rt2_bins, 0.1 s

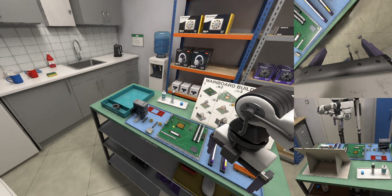R 520 -97 207, 6 -8 -100, -62 -78 2, 110. Base. Head 26 32. Camera 251 39 557, 76 37 -53, 44 -90 0

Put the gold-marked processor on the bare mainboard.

0 128 128 128 128 128 128 0 139 128 136 128 128
